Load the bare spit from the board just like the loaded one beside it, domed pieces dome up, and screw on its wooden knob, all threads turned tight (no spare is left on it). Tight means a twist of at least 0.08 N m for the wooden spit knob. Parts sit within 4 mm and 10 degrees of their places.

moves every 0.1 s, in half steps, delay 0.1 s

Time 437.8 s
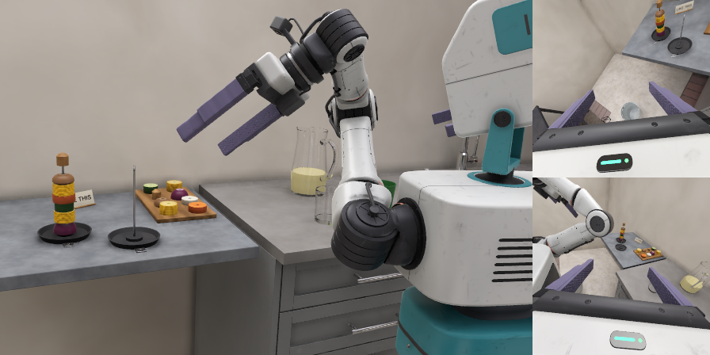C515 R595541538407535510509496600128e694580549 L477543461425566509537531587128e546534520

hold
R500496500 L500496500
R500484500e500482500 L500484500e500482500
R500466500e500466500 L500468500e500466500
R500454500e500454500 L499454498e500456500
R500448500e497448502 L500446500e500454497
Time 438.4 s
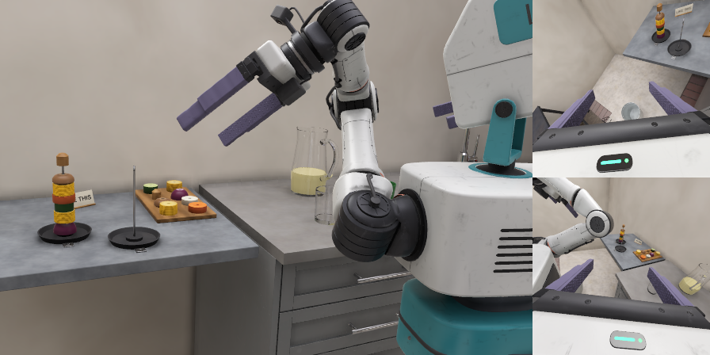C515 R595534538407535510509496600128e693574550 L477536461425565509537531587128e546527519

R500454500e498454501 L500454500e499456498
R500460500e500460500 L500460500e500460500
R500462500e502462499 L500462500e500462500
R500462500e500462500 L500462500e500462500
R500464500e500464500 L500464500e501462502
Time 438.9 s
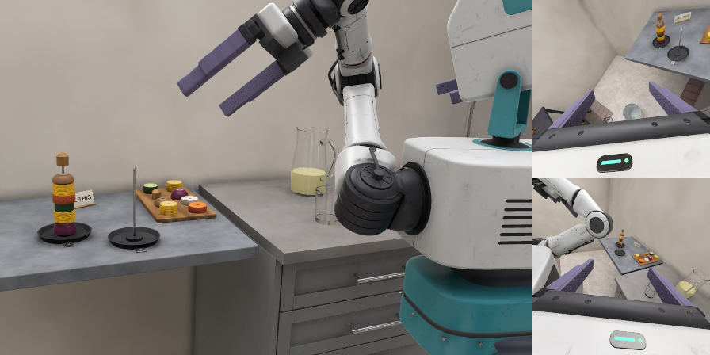C515 R595522538407536510509496600128e693562550 L477524461425566509537531587128e546516519

R500472500e503472498 L500472500e501466504
R500486500 Le501480504
L500498500
hold
R500500500
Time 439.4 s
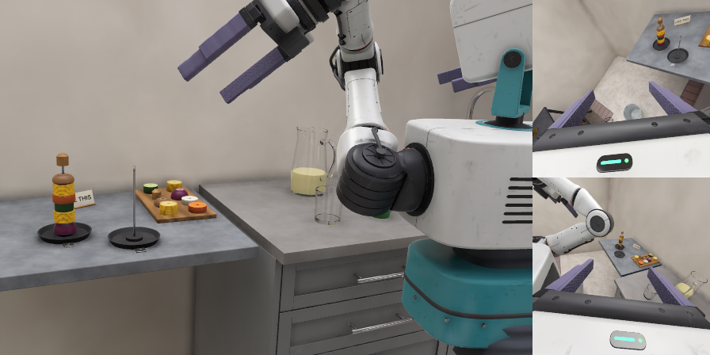C515 R595518538407536510509496600128e694558549 L477521461425566509537531587128e546511520

hold
hold
B500500506
B500500518
B500500532
L499500498 B500500544
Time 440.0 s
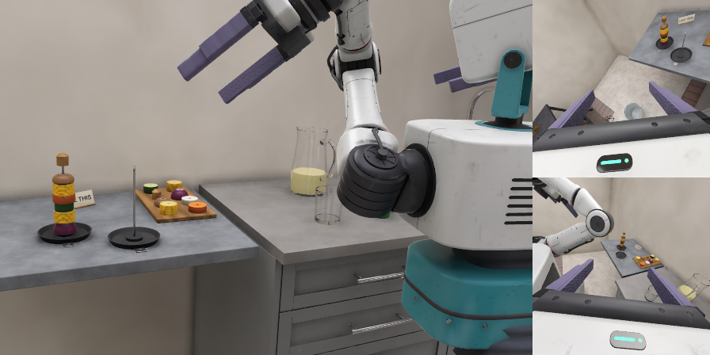C515 R591518537407535505504496600128e689558554 L477521455425565505533531589128e543511516

R497500499 B500500555
L499500498 B500500564
L499500498 B500500569
B500500572
B500500573
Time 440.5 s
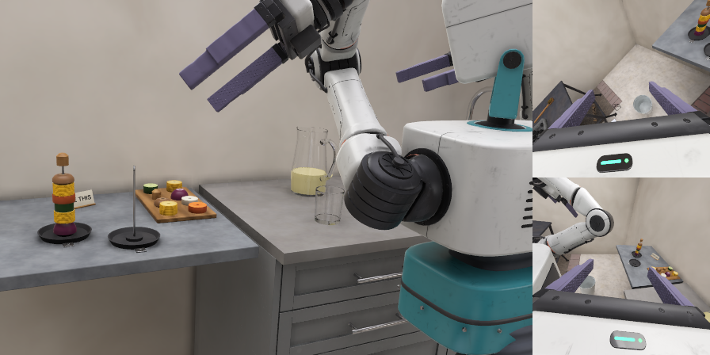C515 R571518531408536482479496598128e662558571 L481521423426566486510531594128e529511499

B500500571
B500500565
B500500557
B500500548
B500500537
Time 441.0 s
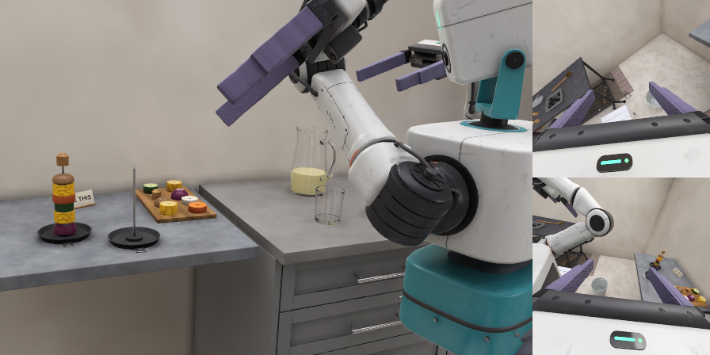C515 R554518521415536461457496590128e633558581 L492521395431566469488531594128e521511480

B500500524
L500500502 B500500510
R502500502 B502500506
L500500502 B506500514
B511500527
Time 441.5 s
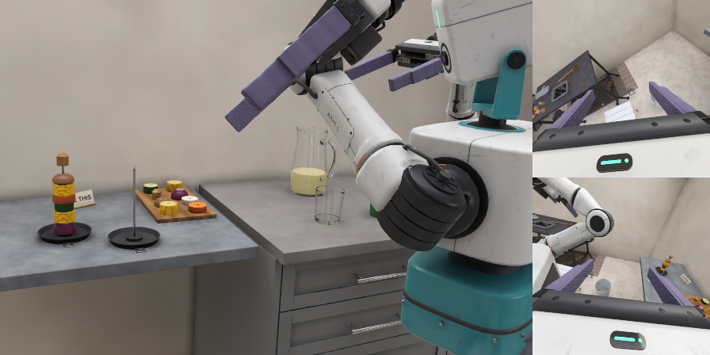C515 R549518518418535456452496587128e624558583 L495521389433565465482531593128e519511476

R496500500 B515501539
B519501549
R498500498 L500500498 B522501557
B525501564
B527502570
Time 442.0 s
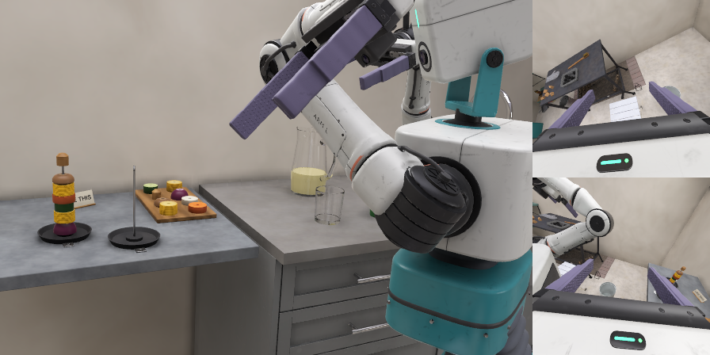C515 R529518513428535441436496576128e590558591 L501521375441565453464531588128e508511465

B529502575
B530502577
L501500498 B530502577
B529502575
B527502571
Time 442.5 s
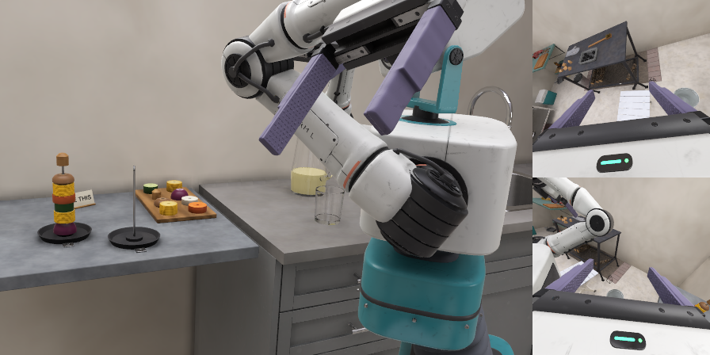C515 R502518498448536422416496554128e538558591 L515521358457566438440531574128e496511446

B525502566
B523502560
L500500500 B520501552
B516500542
B512500531
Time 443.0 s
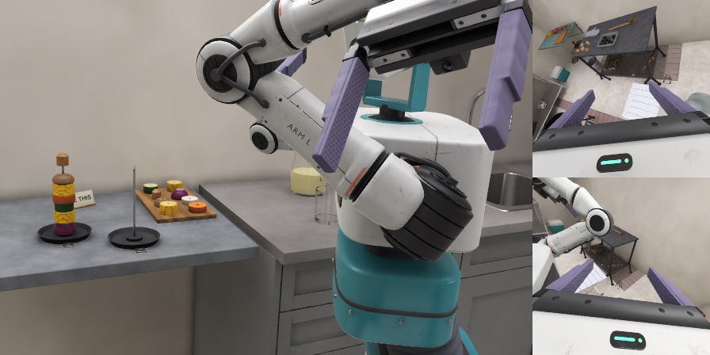C515 R486518482466536413406496535128e501558580 L529521348472566430426531559128e491511430

L502500501 B508500520
L499500502
R500500503
hold
hold
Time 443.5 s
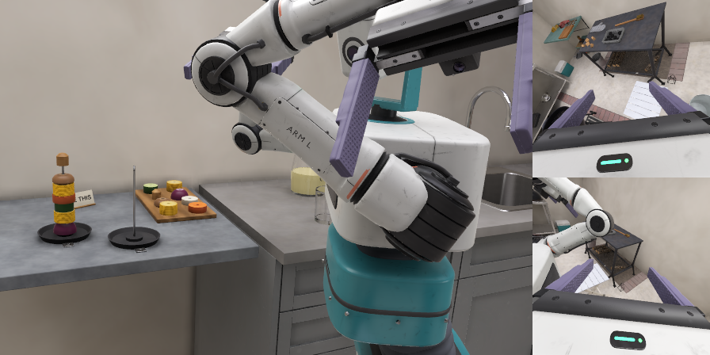C515 R484518480469535412405496532128e495558578 L531521348474565429424531557128e490511428

hold
E499500
E487502
E464506
E433511
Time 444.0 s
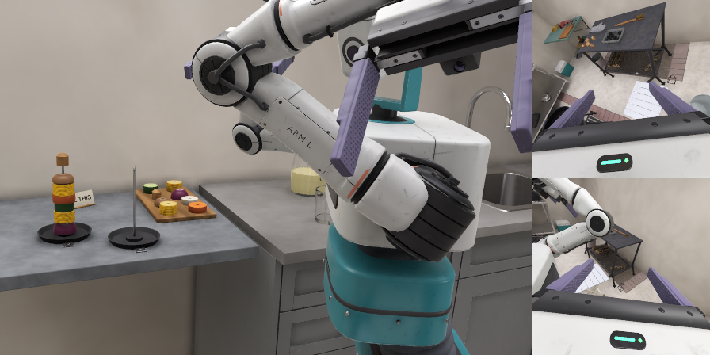C515 R483518480469536412405496532128e495558578 L531521348474566429424531557128e490511428

E402516
E375520
E356523
E346525
E345525
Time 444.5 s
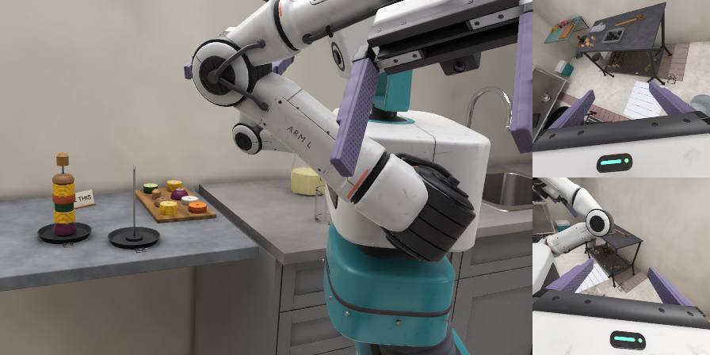C515 R483518480469536412405496532128e495558578 L531521347474566429424531557128e490511428

E354523
E373520
E399516
E431511
hold
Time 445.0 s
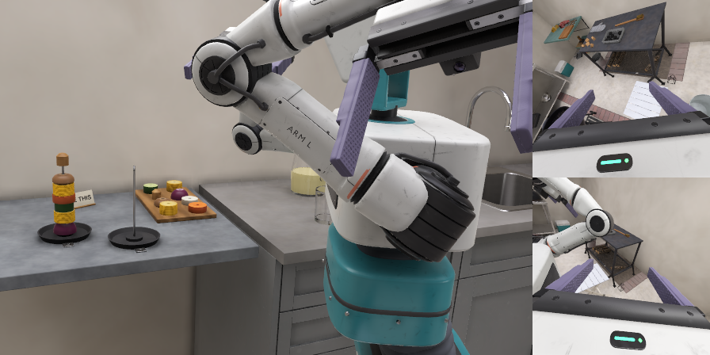C515 R483518480469536412405496532128e495558578 L531521347474566429424531557128e490511428

hold
hold
hold
hold
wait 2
R480508523502514496460
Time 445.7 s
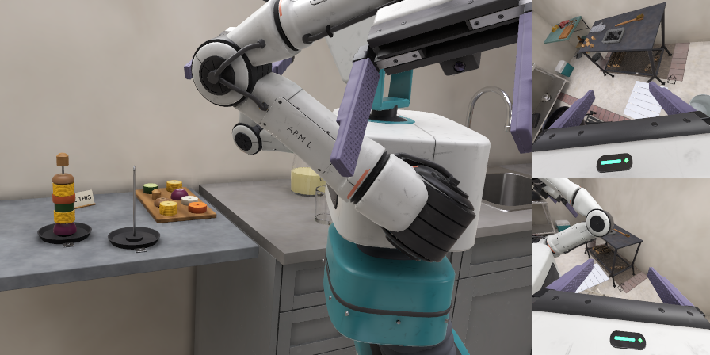C515 R483518480469536412405496532128e495558578 L531521347474566429424531557128e490511428

R461518547503528492460
R456522556504532489460
R455520555504534489500
R452522555504534489460
R453522556504534489473
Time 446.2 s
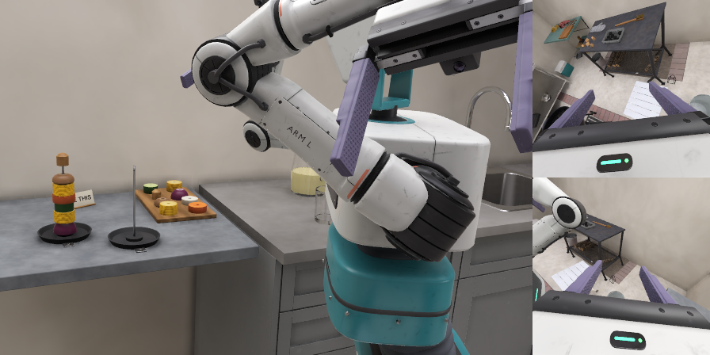C515 R472524494449542425419503558088e503557587 L531521347474566429424531557128e490511428

R456522556504534489500
R456520556505534490500
R456520556506534489500
R456520556504534489500
R456522556504532489500
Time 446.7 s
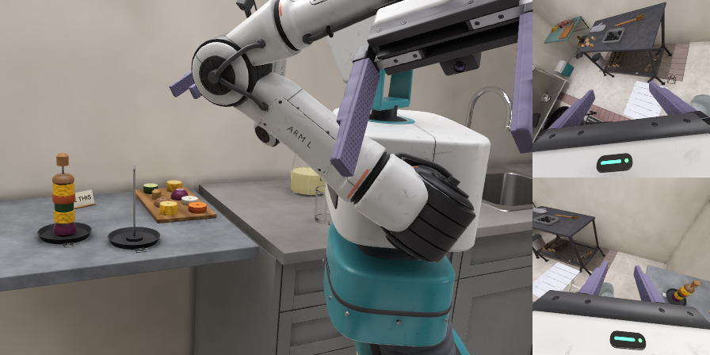C515 R459530509433551446442508581061e509554592 L531521347474566429424531557128e490511428

R457522558505532490500
R460520558505534490500
R460522558505534490500
R459522556504534489500
R459520556504534489500e500486500
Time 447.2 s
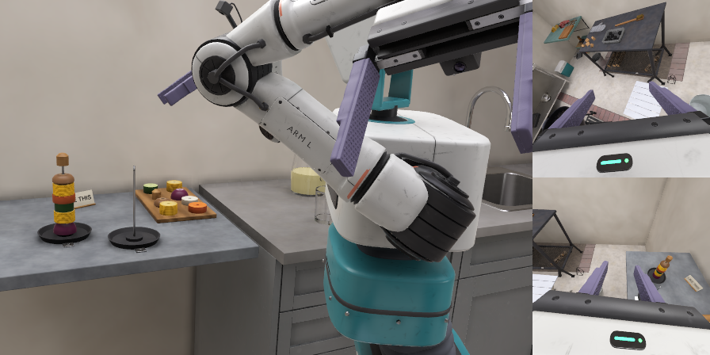C515 R448536525425560471471509595061e510552593 L531521347474566429424531557128e490511428

R462520557505532490500e504480502
R463520558505532490500e504480502
R463522558504534489500e503476500
R462522557504534489500e502474499
R463520558505534490500e499472496
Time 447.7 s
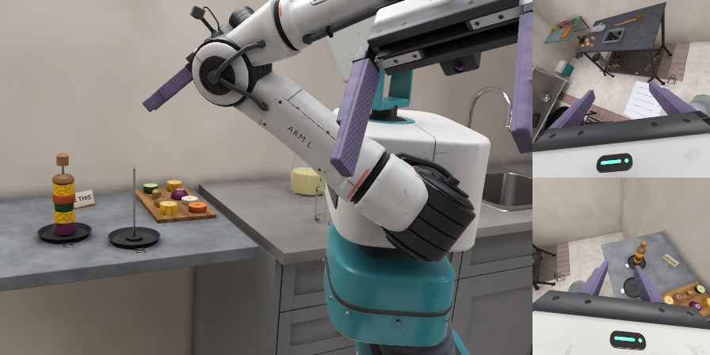C515 R437542541427568497503507600061e511546593 L531521347474566429424531557128e490511428

R463520558505532490500e495480494
R465520557505532490500e492478491
R466520556505532490500e490478488
R470518547503528492500e485486486
R476514539502524493500e491484489
